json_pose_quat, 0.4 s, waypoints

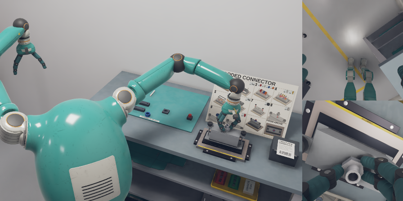R -140 -692 119, 0 1 -100, 38 92 1, 22, tips 0 -20 145, 12 19 146, -12 19 146. L 553 98 273, 0 0 -100, 0 -100 0, 126, tips 0 75 145, 12 -74 147, -12 -74 147. Base. Camera -999 208 1031, 73 -40 -55, -46 -89 4
{"right": {"position": [-0.140, -0.692, 0.119], "rotation": [0.001, 0.195, 0.981, 0.004], "gripper": 0.022, "thumb": [0.000, -0.020, 0.145], "index": [0.012, 0.019, 0.146], "middle": [-0.012, 0.019, 0.146]}, "left": {"position": [0.553, 0.098, 0.273], "rotation": [0.000, 1.000, -0.001, 0.001], "gripper": 0.126, "thumb": [0.000, 0.075, 0.145], "index": [0.012, -0.074, 0.147], "middle": [-0.012, -0.074, 0.147]}, "base": [0.000, 0.000, 0.000]}

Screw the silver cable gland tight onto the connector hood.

{"right": {"position": [-0.142, -0.693, 0.118], "rotation": [-0.004, 0.594, 0.805, 0.006], "gripper": 0.007, "thumb": [0.000, 0.003, 0.134], "index": [0.012, 0.000, 0.138], "middle": [-0.012, 0.000, 0.139]}, "left": {"position": [0.552, 0.098, 0.273]}}
